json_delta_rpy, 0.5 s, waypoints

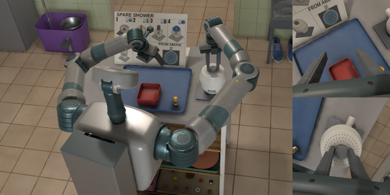R 747 -126 167, 0 0 -100, 47 -88 0, 37. L 674 160 202, 47 -6 -88, -13 -99 0, 78. Base. Camera -765 -624 1537, 62 37 -70, 42 -90 -11

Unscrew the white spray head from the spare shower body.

{"right": {"position": {"x": -0.1, "y": 0.1, "z": 0.0}, "rotation": {"roll": 0.0, "pitch": 0.1, "yaw": -4.0}, "grip": 0.40}, "left": {"position": {"x": 0.3, "y": 0.3, "z": -0.4}, "rotation": {"roll": -0.2, "pitch": -0.1, "yaw": -0.1}}, "base": {"forward": 0.2, "left": 0.0, "turn_left": 0.0}}
